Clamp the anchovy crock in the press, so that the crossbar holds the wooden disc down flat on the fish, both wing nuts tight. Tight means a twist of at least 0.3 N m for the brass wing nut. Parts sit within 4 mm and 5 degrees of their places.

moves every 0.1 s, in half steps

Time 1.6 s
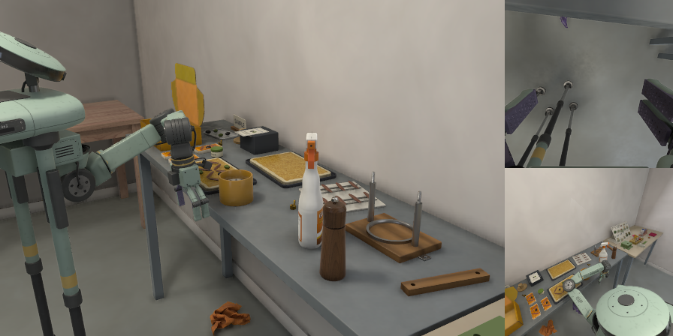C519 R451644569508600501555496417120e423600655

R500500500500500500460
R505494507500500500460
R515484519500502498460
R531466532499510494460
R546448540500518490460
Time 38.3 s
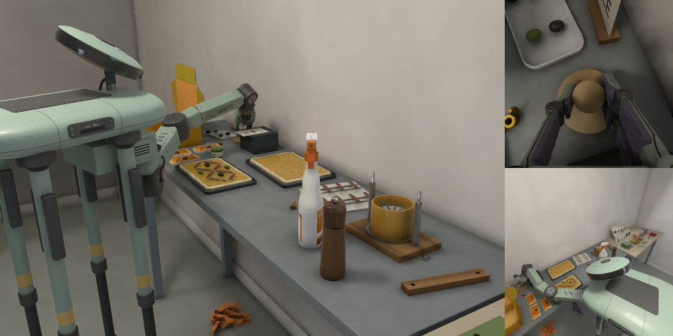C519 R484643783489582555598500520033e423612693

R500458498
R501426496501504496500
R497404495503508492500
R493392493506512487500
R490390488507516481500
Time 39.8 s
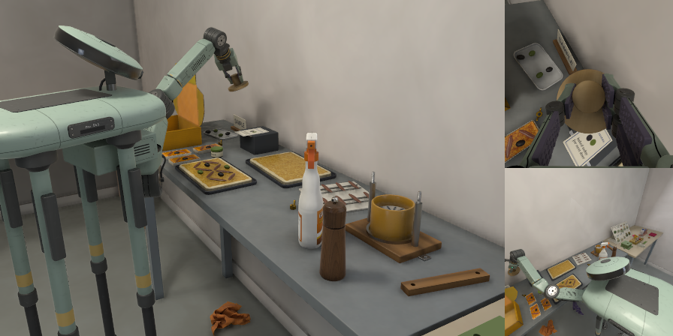C519 R479579772528574561595470494033e410589685

hold
R500500500
hold
B500499500
B499497500
B498495500
B497493500
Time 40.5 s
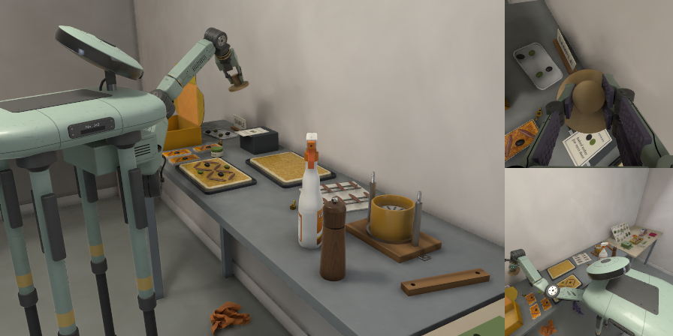C519 R479579772527574561595470494033e411589684

B496491500
B495489500
B494487500
B494485500
B493483500
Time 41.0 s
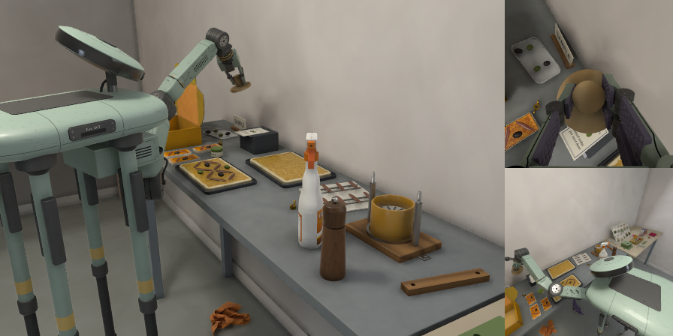C519 R482579765527574561595470494033e413589678

B492482500
B491480500
B491478500
B490476500
B489474500
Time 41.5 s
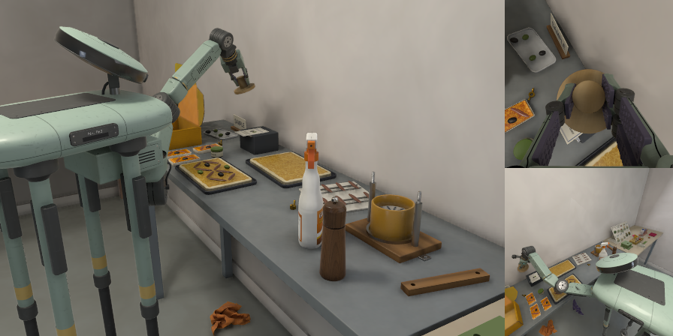C519 R487579755527574561595470494033e418589667

B488473500
B488471499
B487470499
B487468500
B486467500
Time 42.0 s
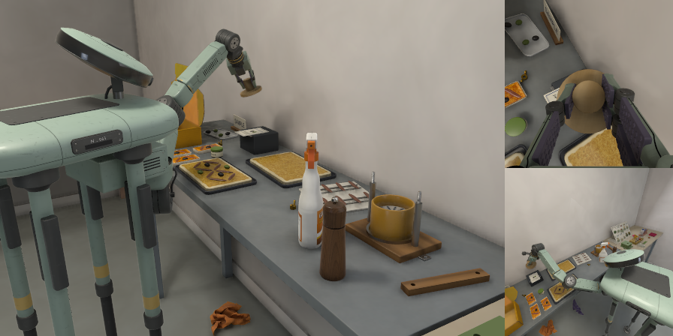C519 R493579739527574561595470494033e425589652

B485465500
B484464500
B484462500
B484461500
B483460500
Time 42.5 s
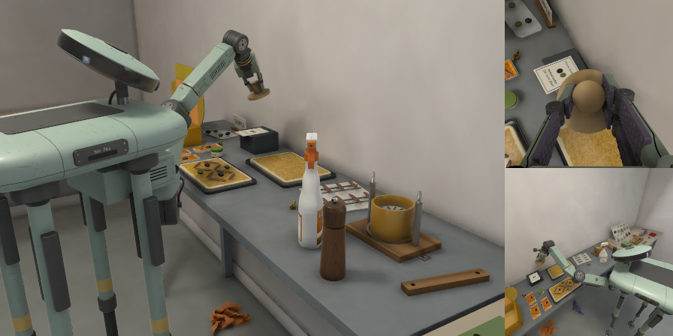C519 R501579719527574561595470494033e433589632

B483459500
B482458500
B481457499
B481456499
B481455500
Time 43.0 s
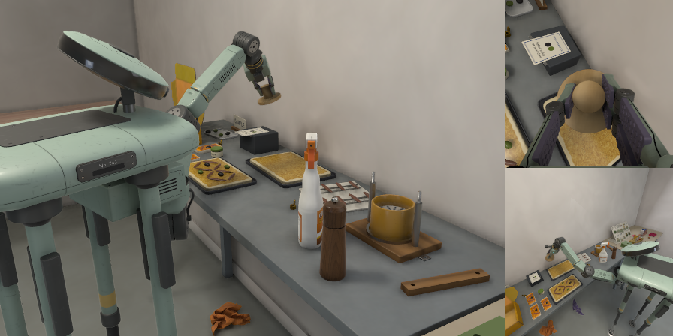C519 R511579696528574561595470494033e442589610

B481454500
B481454500
B480453500
B480453500
B480452500
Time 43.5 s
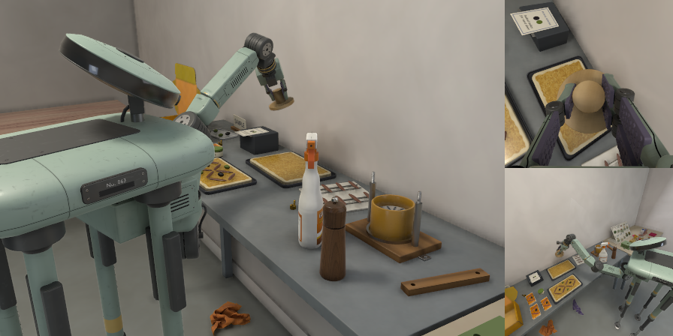C519 R521579672527574561595470494033e453589585

B480453500
B479452499
B479453499
B479451500
B480452500
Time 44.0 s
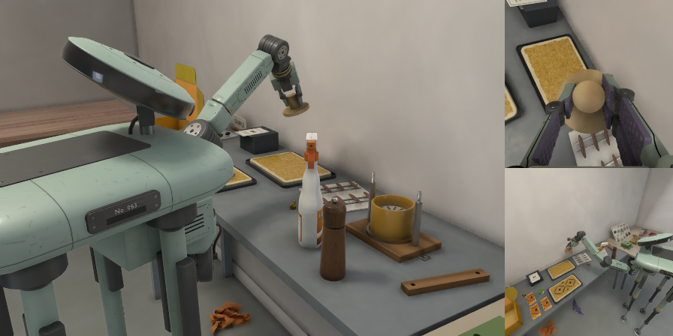C519 R532579646528574561595470494033e463589560

B480451500
B480452500
B480452500
B479452500
B480452499
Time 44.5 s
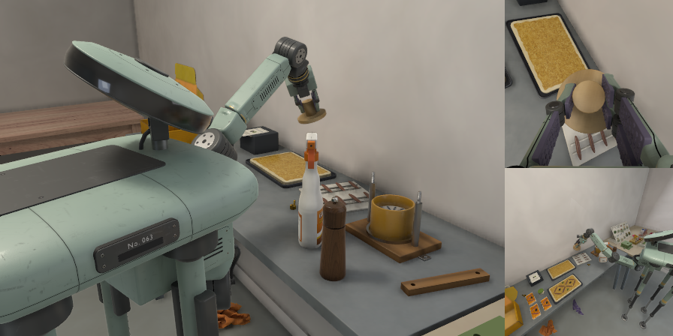C519 R543579621528574561595470494033e474589534

B481454499
B481455500
B481456500
B481456500
B481457500
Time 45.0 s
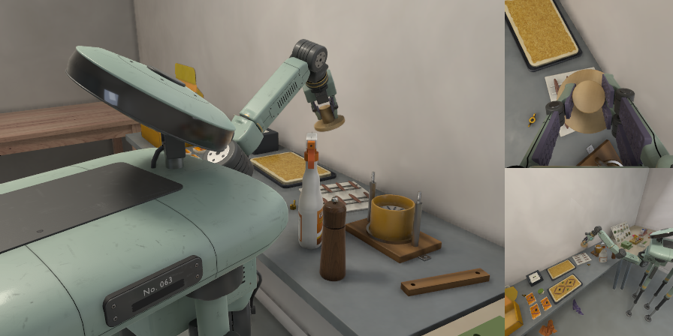C519 R553579597528574561595470493033e484589510

B482458500
B483459500
B483459500
B483461499
B484462499
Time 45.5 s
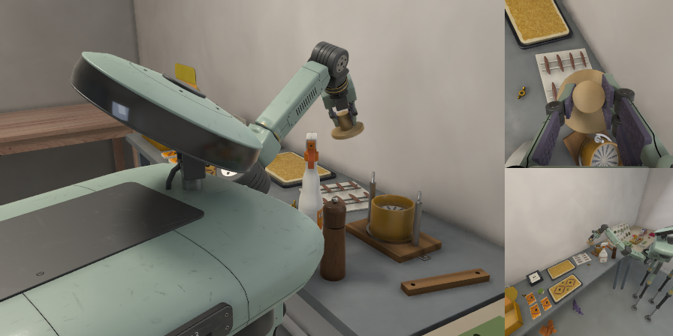C519 R562579575528574561595470493033e493589488

B485463500
B485465500
B485466500
B486468500
B487469500
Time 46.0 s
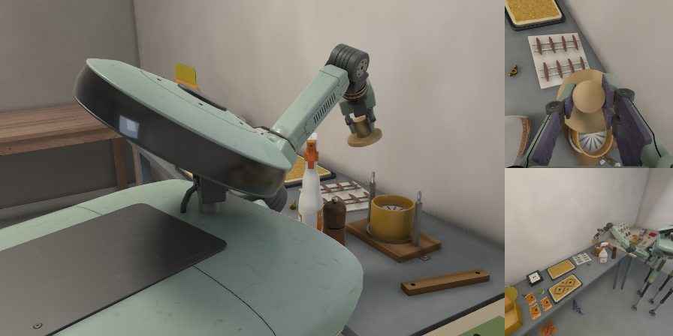C519 R569579556528574561595470493033e500589470

B488470500
B489473500
B489475500
B489476500
B490478500
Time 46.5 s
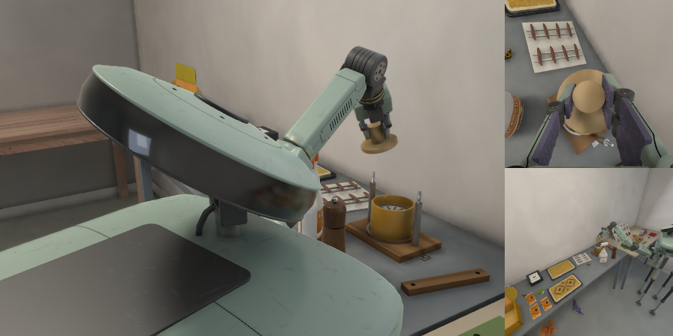C519 R575579542528574561595470493033e506589455

B491479500
B493482500
B494484500
B494485500
B494487500
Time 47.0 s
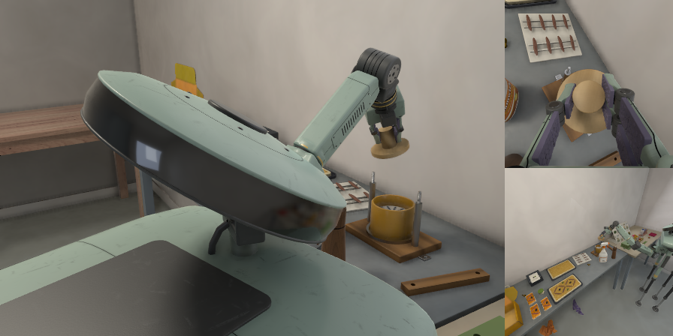C519 R579579533528574561595470493033e510589446

B495489500
B496491499
B497493500
B498495500
hold
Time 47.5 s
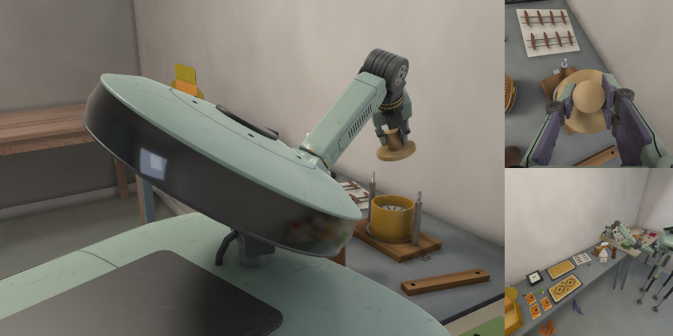C519 R581579528528574561595470493033e512589441

hold
hold
hold
hold
R501514504499502504500
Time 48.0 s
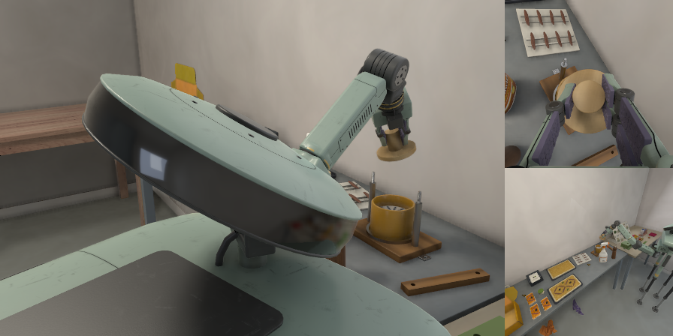C519 R581579528528574561595470493033e512589441

R502532511501506508500
R504552515502512514500
R503564519501518520500
R503578519500522524500
R503582517498522524500
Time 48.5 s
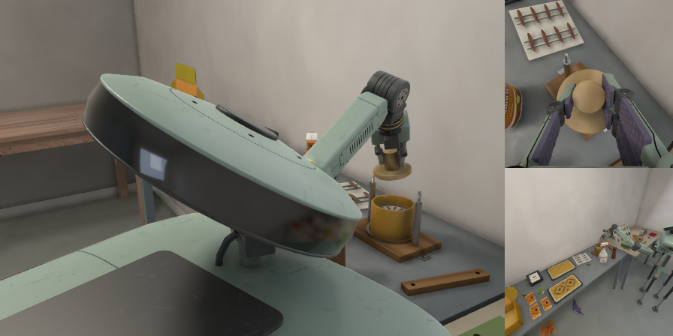C519 R582596532523578558597486479033e512595444

R501582516498522524500
R502574512496522522500
R500558510497516516500
R501540508499508508500
R499520504
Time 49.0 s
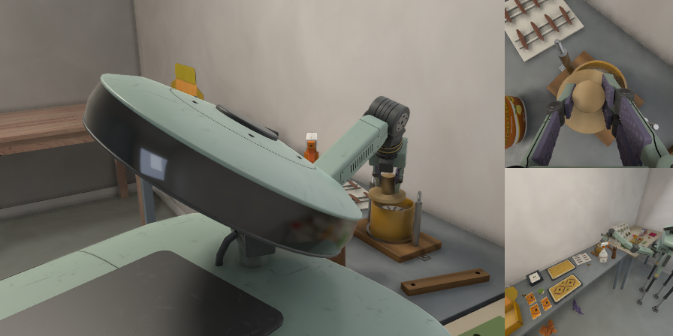C519 R583611535519582553594500466033e512602447

R500506500
R500500500500500500500
hold
R502500500
R511502506
R520504512500500502500
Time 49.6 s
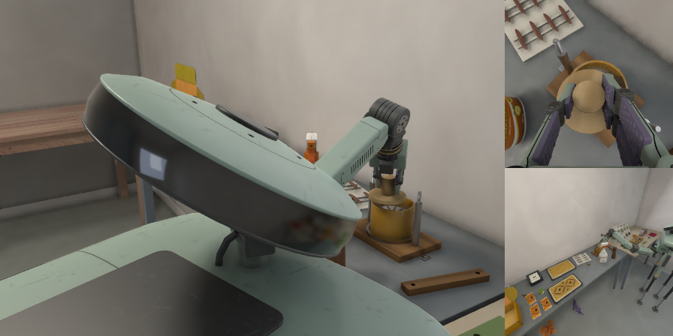C519 R583612536520582553594499466033e513602447

R526506514
R524508514
R514512511
R507516505
R504524503
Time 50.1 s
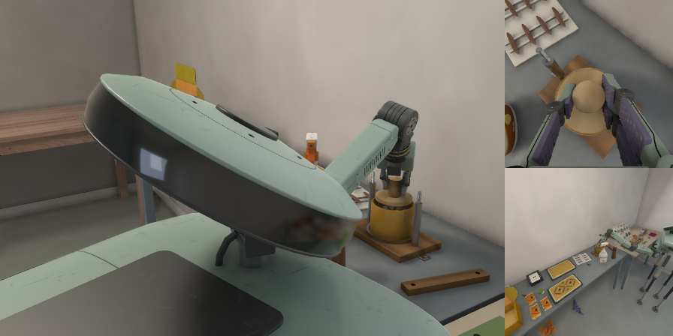C519 R588615539519583553594500466033e521603447

R502532500
R500538500
R498536500
R498526500
R500512500
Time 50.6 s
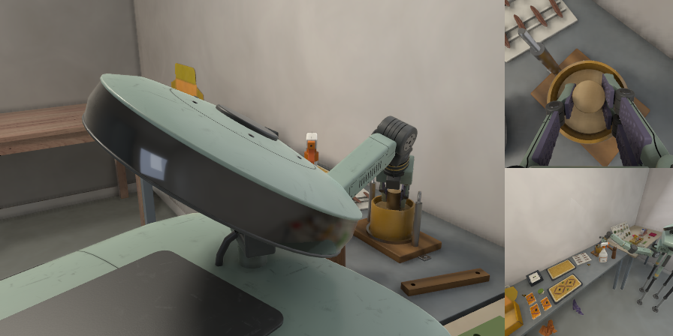C519 R588623539519582553594500466033e516607449

R500506498
R500506500
hold
hold
R500502500500500502515
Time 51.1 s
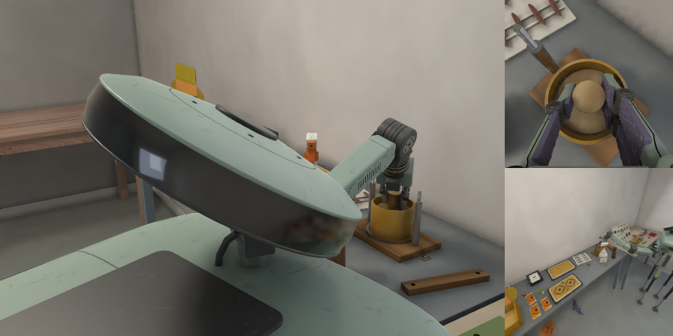C519 R588624539519582553594500466033e516608449

hold
hold
R500494500
R498478498
R499460494
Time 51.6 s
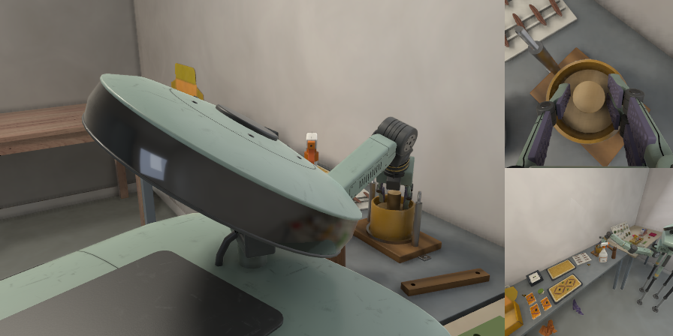C519 R588623539518583553594501466048e517607448

R497442491
R496436489500502500500
R483452479497514506500
R470478463492528511503
R462506439489546514500
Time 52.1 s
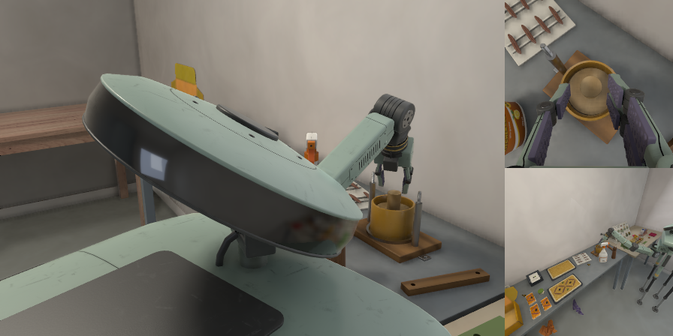C519 R585610533521585549590503457049e516600446

R466526415485562518500e421528509
R486542402485566516500
R513552401486562512500
R534558404486554510500
R548560407488550508500
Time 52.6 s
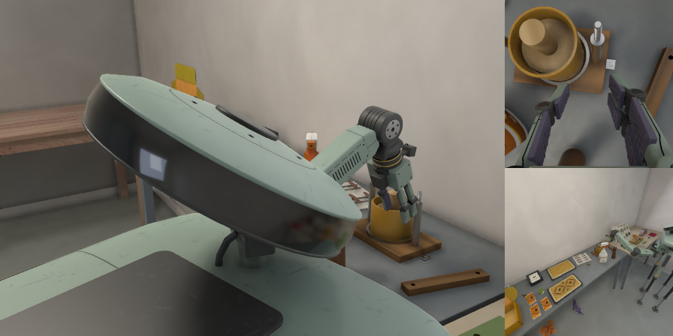C519 R584621510530592526555506417051e501609449

R559560413489544504500
R563560417489538502500
R564560419492530501500
R559554427496520499500
R544540442498512500500
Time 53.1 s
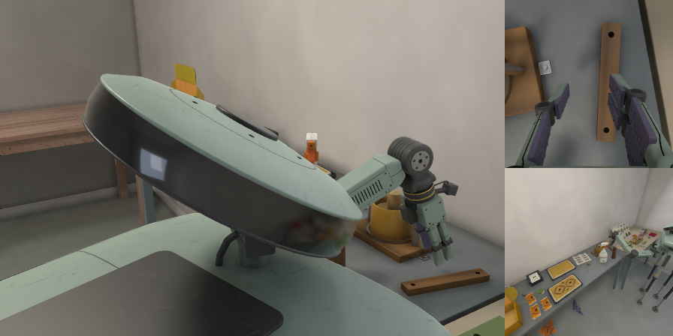C519 R600636488533594511527501404051e504618451

R529526460
R513514480498502500500
R505506493
hold
hold
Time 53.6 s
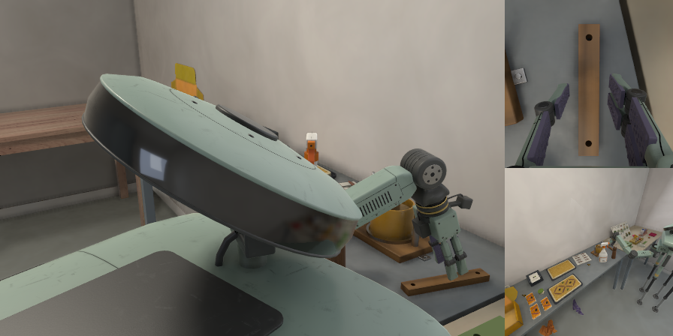C519 R604639483534594509525500403051e505620451

hold
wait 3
R500516500e498518502
R500532502
R500540502
R500532500500500498465
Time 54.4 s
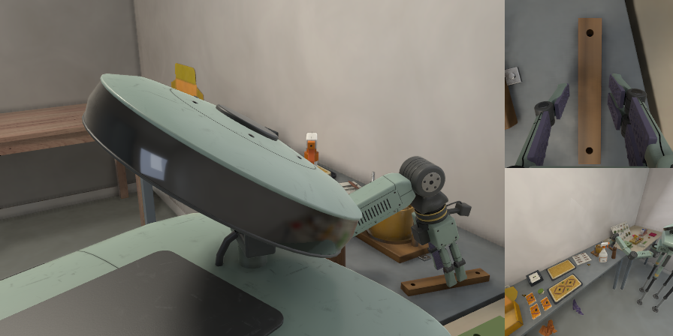C519 R604645483534594509525500403051e505624452

R500520500
hold
R500502500
hold
hold
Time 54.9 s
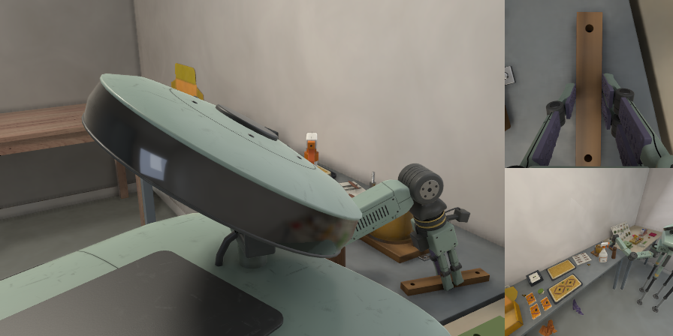C519 R604647483535593509525500403032e504626452

hold
hold
hold
R500482500
R500458500498498500500
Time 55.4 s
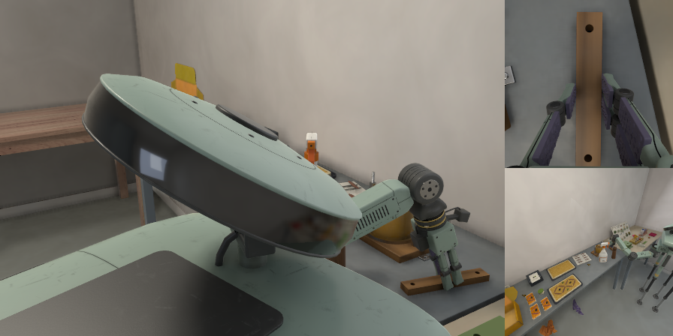C519 R604646483535593509525500403031e504626452

R501428496497488495500
R503408494495474491500
R508396491495456483500
R508392487494442477500
R509392483496438475500
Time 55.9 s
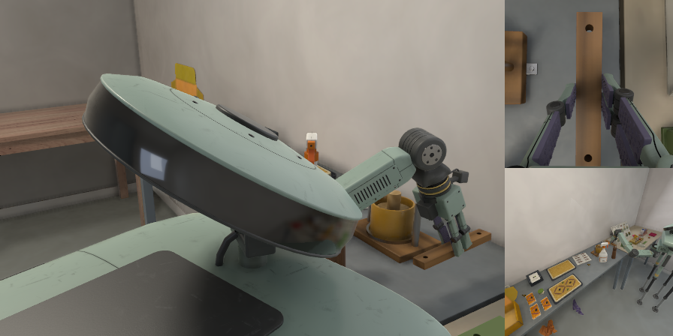C519 R605623481541590516552492415031e504613450

R511394482498440473500e498450488
R512394478500440474500
R512396478504444476500
R510396475506448479500
R510406475507456483500
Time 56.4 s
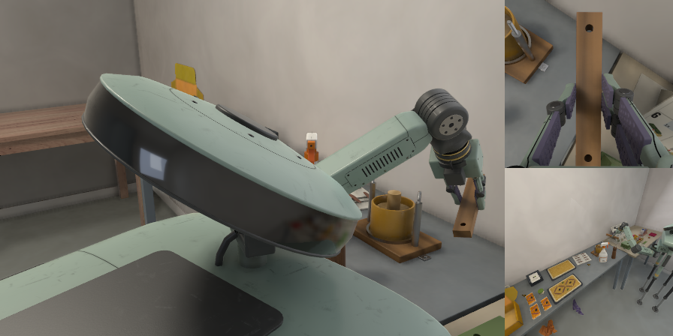C519 R608595476545579541584477451031e505597445

R507428481504472488500
R506450487503488494500
R503476494
hold
R500500500500500500500
